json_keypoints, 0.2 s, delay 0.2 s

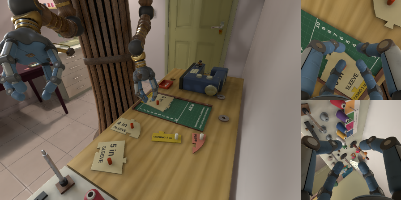R 642 -188 375, 74 7 -67, 67 -18 72, 60, tips 0 -40 179, 39 0 179, 0 39 179, -39 0 179. L 353 186 101, 35 12 -93, 44 -90 4, 42, tips 0 30 179, 30 0 179, 0 -31 179, -31 0 179. Base. Camera 1058 36 557, -82 18 -55, 24 97 -5
{"right": {"points": [552.7, -195.4, 455.4, 615.0, -180.3, 346.4, 668.2, -194.8, 403.8], "thumb": [0.0, -39.8, 178.6], "index": [39.3, 0.0, 178.5], "middle": [0.0, 39.4, 178.5], "ring": [-39.4, 0.0, 178.5]}, "left": {"points": [311.3, 171.5, 213.0, 366.4, 158.5, 102.8, 339.4, 213.9, 100.0], "thumb": [0.0, 30.4, 178.9], "index": [30.5, 0.0, 178.8], "middle": [-0.3, -30.9, 178.7], "ring": [-30.6, 0.1, 178.8]}, "base": [0.0, 0.0, 0.000]}

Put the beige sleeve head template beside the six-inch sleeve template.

{"right": {"points": [553.1, -195.6, 455.1, 615.2, -180.3, 346.0, 668.7, -195.0, 403.7], "thumb": [0.0, -39.9, 178.6], "index": [39.5, 0.0, 178.4], "middle": [0.0, 39.6, 178.4], "ring": [-39.6, 0.0, 178.4]}, "left": {"points": [375.0, 106.3, 210.7, 419.7, 84.8, 97.2, 404.2, 144.8, 96.6], "thumb": [0.0, 30.9, 178.2], "index": [30.4, 0.0, 178.9], "middle": [-0.5, -31.0, 178.8], "ring": [-30.8, 0.1, 178.8]}, "base": [-0.1, -0.3, 0.000]}
